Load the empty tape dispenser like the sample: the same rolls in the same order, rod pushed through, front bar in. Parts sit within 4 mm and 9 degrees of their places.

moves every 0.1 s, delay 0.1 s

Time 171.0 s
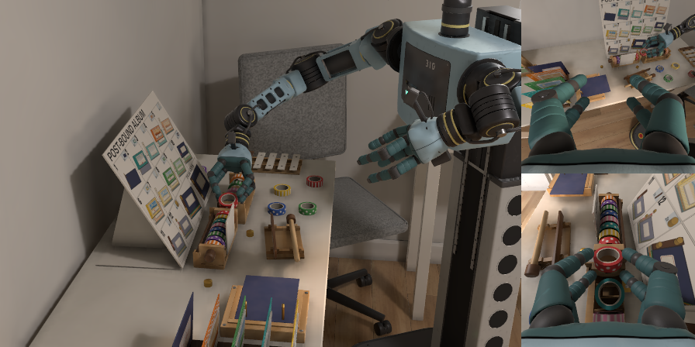C524 R484684627489555417401500514036t519474631i519526631m481525630r481475631e538638730 L553621535422553532538500593056t519536631i519464631m481464631r481536631e671588535

R501511498t500494500i500506500m500508501r500494500
R501508498t500487500i500513500m500516501r500487500
Rt500487499i500513499m500518500r500488500
Rt500493500i500508500m500510500
Rt500499500i500503500m500502500r500490501
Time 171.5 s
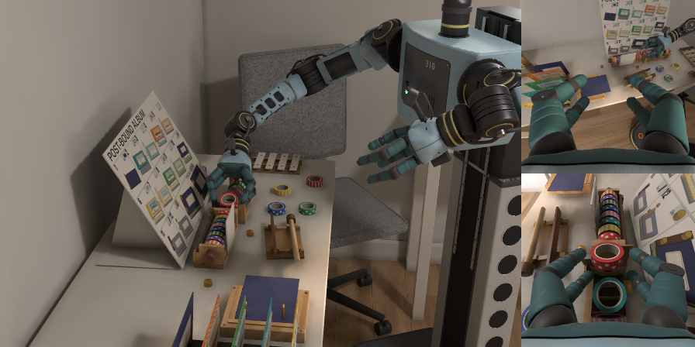C524 R484687627489555417401500513060t519461631i519538631m481539631r481470630e539640729 L553622535422553532538500593056t519536631i519464631m481464631r481536631e671588535

Ri500499500m500498500r500489501
Ri500499500r500487501
Rr500485501
Rr500484501
R503501500r500483501
Rr500481500
Rr500480500
Rr500479500
Rr500478499
Rr500477499
R504501501r500476499
R505500504501499500500r500475499
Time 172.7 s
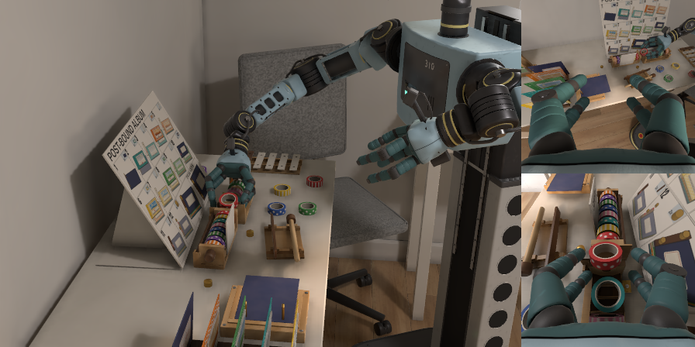C524 R483687627489554417401500514061t519462631i519539631m481539631r481468631e539640729 L553621535422553532538500593056t519536631i519464631m481464631r481536631e671588535

R506499508503499500500t500502500i500498500m500498500r500487500
R506498512507499499500r500487500
R503497515509500499500r500507500
R501499514510500499500r500509500
R501500511508500499500r500509500
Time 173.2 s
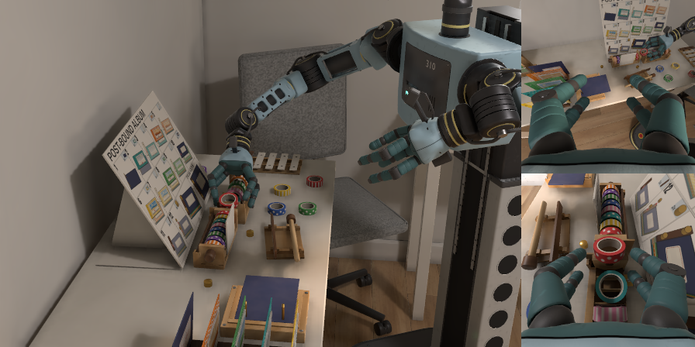C524 R485687630490559420401500513058t519463631i519537631m481537631r481454631e539638731 L553621535421553532538500593056t519536631i519464631m481464631r481536631e671588535

hold
hold
hold
Rt500510500i500489500m500489500r500511500
Rt500506499i500491499m500491499r500509499
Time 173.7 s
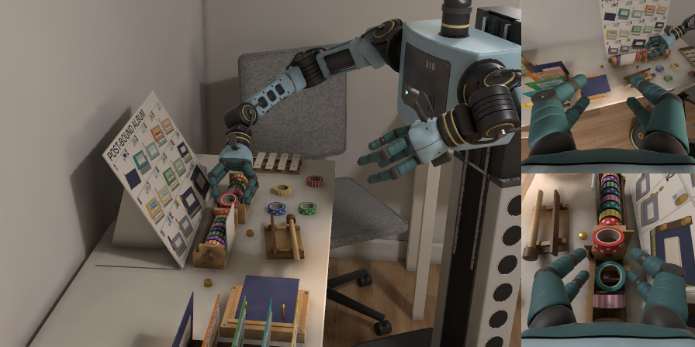C524 R485687632490564424401500513057t519464631i519537631m481537631r481463631e538636732 L553621535422553532538500593056t519536631i519464631m481464631r481536631e671588535

Rt500504500i500496500m500496500r500504500
Rt500504500i500495500m500495500r500505500
Rt500509499i500488498m500488498r500512498
Rt500518495i500475492m500474492r500526492
Rt500521492i500469487m500466486r500534486
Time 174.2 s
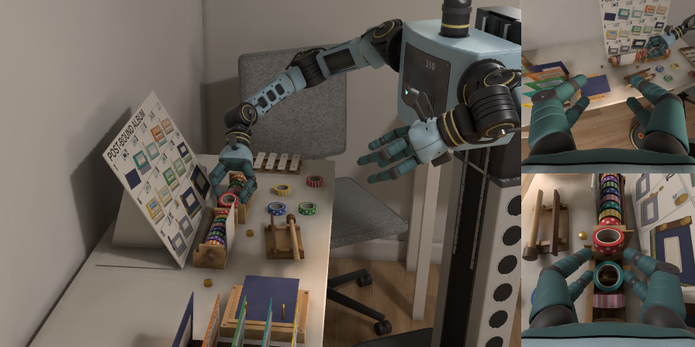C524 R485687632490565424401500513037t519473631i519526631m481528631r481472631e538636732 L553621535422553532538500593056t519536631i519464631m481464631r481536631e671588535

Rt500495501i500507502m500498500r500502500
hold
R500500500i500523508
R500501500i500515504m500496500r500504500
Ri500505501
